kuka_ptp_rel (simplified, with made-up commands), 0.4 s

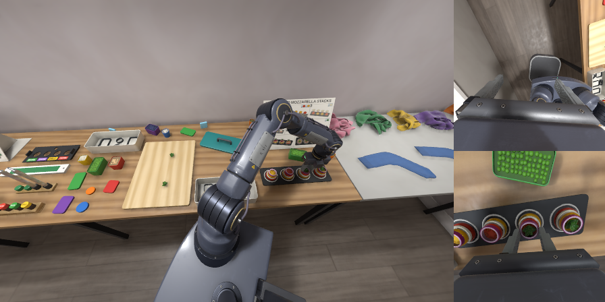R joints 107 47 -41 72 50 62 -87, -265 -614 828, 1 0 -100, -93 -36 -1, 40. L joints 68 -13 66 81 -8 103 -5, 333 270 1249, 0 0 -100, 0 -100 0, 110. Torso joints 516. Base. Head -70 52. Camera -5 -72 1522, 21 -58 -79, -94 -34 0

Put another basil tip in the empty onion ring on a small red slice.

R: PTP_REL {A1 -5.25, A2 -5.78, A3 -1.66, A4 5.52, A5 -2.70, A6 -0.47, A7 2.37}
